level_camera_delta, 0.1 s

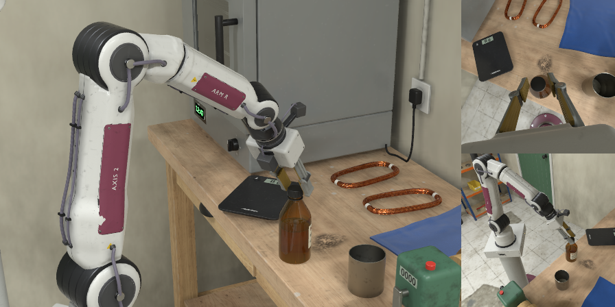R 124 718 1506, 32 83 46, 82 0 -58, 45. Camera 1780, -1 39 92, 100 2 0

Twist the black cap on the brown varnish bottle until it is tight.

R500500500500480500500
